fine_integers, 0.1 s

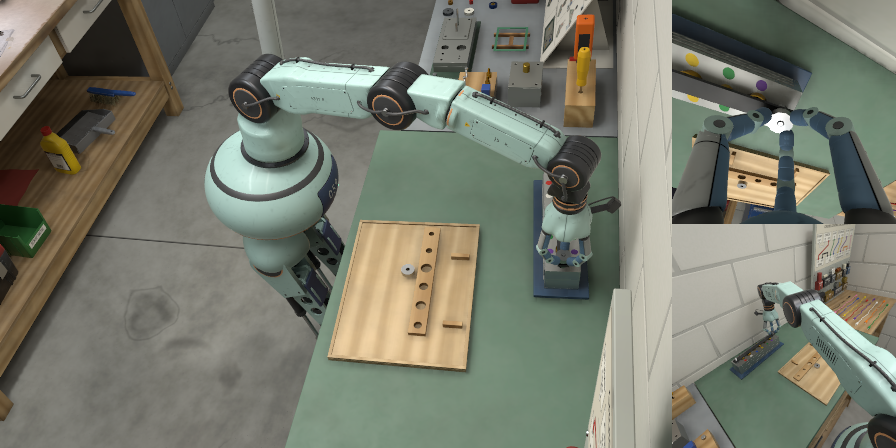R 655 -251 106, -1 0 -100, -10 -99 0, 22, tips 0 -24 146, 15 8 146, -11 10 145. Base. Camera 614 -1221 1270, -27 63 -72, 96 23 -16
65541,-25070,10647,31351,-1589,-184,2202,0,-2441,14640,1548,754,14562,-1128,1048,14541,0,0,0

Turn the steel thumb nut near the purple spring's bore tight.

65357,-25016,10642,31376,-904,-183,2383,0,-2641,14640,1748,854,14562,-1328,1148,14541,-6,3,-3
